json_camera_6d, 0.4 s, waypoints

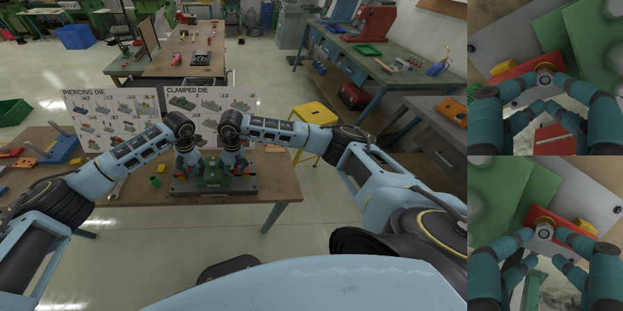R 0 59 610, 4 67 74, 86 -40 31, 23, tips 18 -20 131, 19 18 131, -19 16 130, -19 -17 130. L -161 64 606, -3 67 74, 92 30 -23, 14, tips 18 15 130, 19 -15 130, -19 -6 127, -19 6 127. Base. Camera 624, 0 -61 -79
{"right": {"position": [0.000, 0.059, 0.610], "rotation": [-0.502, -0.630, 0.592, 0.864, -0.395, 0.313], "gripper": 0.023, "thumb": [0.018, -0.020, 0.131], "index": [0.019, 0.018, 0.131], "middle": [-0.019, 0.016, 0.130], "ring": [-0.019, -0.017, 0.130]}, "left": {"position": [-0.161, 0.064, 0.606], "rotation": [0.379, -0.677, 0.631, 0.925, 0.300, -0.233], "gripper": 0.014, "thumb": [0.018, 0.015, 0.130], "index": [0.019, -0.015, 0.130], "middle": [-0.019, -0.006, 0.127], "ring": [-0.019, 0.006, 0.127]}, "base": [0.000, 0.000, 0.000]}

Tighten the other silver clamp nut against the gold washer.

{"right": {"position": [0.010, 0.050, 0.616], "rotation": [-0.966, -0.144, 0.214, 0.247, -0.762, 0.599], "gripper": 0.026, "thumb": [0.018, -0.021, 0.131], "index": [0.019, 0.021, 0.131], "middle": [-0.019, 0.021, 0.131], "ring": [-0.019, -0.021, 0.131]}, "left": {"position": [-0.161, 0.063, 0.606], "rotation": [0.389, -0.673, 0.630, 0.921, 0.309, -0.239], "gripper": 0.000, "thumb": [0.018, 0.009, 0.128], "index": [0.018, -0.006, 0.127], "middle": [-0.019, -0.005, 0.127], "ring": [-0.019, 0.005, 0.127]}, "base": [0.000, 0.000, -0.001]}
